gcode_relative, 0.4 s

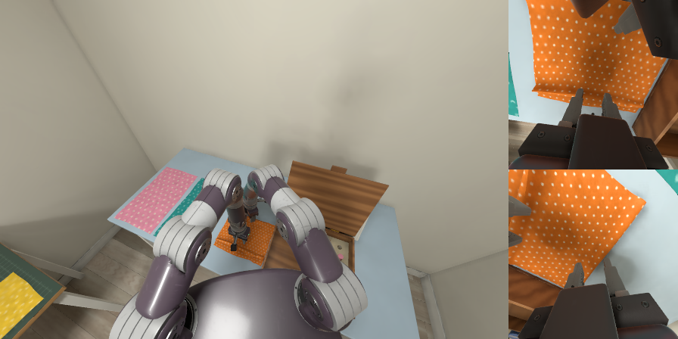R 483 -56 65, -1 0 -100, 96 27 -1, 39. L 366 12 66, 1 0 -100, -48 -88 0, 37. Base. Camera 23 -11 933, 68 -9 -73, -14 -99 0

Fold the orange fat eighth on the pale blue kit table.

T1 G91 G1 X-1.6 Y1.0 Z-3.8 A0.5 B0.0 C15.3 S38.8
T2 G91 G1 X4.5 Y-2.2 Z-4.0
